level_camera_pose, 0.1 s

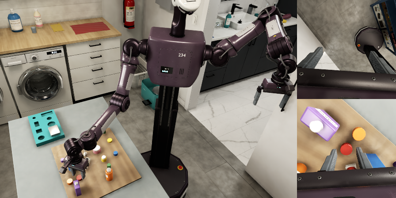R -301 1043 718, 0 100 0, -95 0 30, 45. L 593 634 851, 0 100 0, -99 0 10, 110. Base. Camera 1085, 3 60 80, 100 -5 0
R425761430500600500405500530045 L648659463500600500401500510110 B500500500

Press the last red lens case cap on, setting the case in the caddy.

R425764430500600500405500530045
